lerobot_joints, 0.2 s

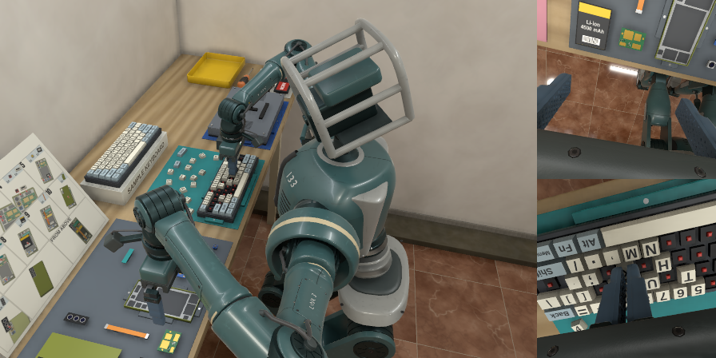R joints 122 58 -122 131 -80 77 67, 340 -224 44, 0 0 -100, 0 100 0, 4. L joints 10 111 18 125 -57 99 -141, 289 344 204, 0 0 -100, 0 -100 0, 110. Torso joints 262. Base. Camera 35 795 887, 14 -76 -64, -97 -22 4
{"right_j1.pos": 121.8, "right_j2.pos": 58.3, "right_j3.pos": -122.0, "right_j4.pos": 130.5, "right_j5.pos": -80.1, "right_j6.pos": 76.8, "right_j7.pos": 66.6, "right_grip.pos": 4, "left_j1.pos": 9.7, "left_j2.pos": 111.0, "left_j3.pos": 17.8, "left_j4.pos": 124.6, "left_j5.pos": -56.7, "left_j6.pos": 99.2, "left_j7.pos": -141.1, "left_grip.pos": 100, "t1.pos": 262.0, "forward.pos": 0.0, "left.pos": 0.0, "turn_left.pos": 0.0}

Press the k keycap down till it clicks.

{"right_j1.pos": 122.5, "right_j2.pos": 59.4, "right_j3.pos": -121.3, "right_j4.pos": 128.9, "right_j5.pos": -78.9, "right_j6.pos": 78.5, "right_j7.pos": 63.0, "right_grip.pos": 22, "left_j1.pos": 9.5, "left_j2.pos": 111.1, "left_j3.pos": 17.8, "left_j4.pos": 124.6, "left_j5.pos": -56.7, "left_j6.pos": 99.2, "left_j7.pos": -141.1, "left_grip.pos": 100, "t1.pos": 262.7, "forward.pos": -0.1, "left.pos": -0.2, "turn_left.pos": 0.0}
